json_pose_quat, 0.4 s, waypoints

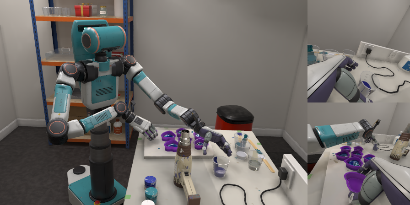R 417 73 844, -2 53 -84, 98 18 9, 54, tips 16 12 122, 21 83 123, 4 79 123, -12 76 120, -27 77 107. L 809 126 887, 63 -53 -56, -64 -77 0, 93, tips 15 10 122, 21 -103 119, 4 -105 123, -13 -106 119, -28 -102 98. Camera 1365 -784 1505, -69 63 -35, 67 74 2
{"right": {"position": [0.417, 0.073, 0.844], "rotation": [0.184, -0.606, -0.745, -0.209], "gripper": 0.054, "thumb": [0.016, 0.012, 0.122], "index": [0.021, 0.083, 0.123], "middle": [0.004, 0.079, 0.123], "ring": [-0.012, 0.076, 0.120], "little": [-0.027, 0.077, 0.107]}, "left": {"position": [0.809, 0.126, 0.887], "rotation": [0.159, 0.830, -0.303, 0.440], "gripper": 0.093, "thumb": [0.015, 0.010, 0.122], "index": [0.021, -0.103, 0.119], "middle": [0.004, -0.105, 0.123], "ring": [-0.013, -0.106, 0.119], "little": [-0.028, -0.102, 0.098]}}

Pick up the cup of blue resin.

{"right": {"position": [0.417, 0.073, 0.845], "gripper": 0.052, "thumb": [0.016, 0.013, 0.122], "index": [0.021, 0.081, 0.123], "middle": [0.004, 0.078, 0.123], "ring": [-0.012, 0.075, 0.120], "little": [-0.027, 0.077, 0.108]}, "left": {"position": [0.828, 0.110, 0.870], "gripper": 0.087, "thumb": [0.015, 0.002, 0.122], "index": [0.021, -0.099, 0.120], "middle": [0.004, -0.098, 0.123], "ring": [-0.012, -0.098, 0.120], "little": [-0.028, -0.099, 0.100]}}
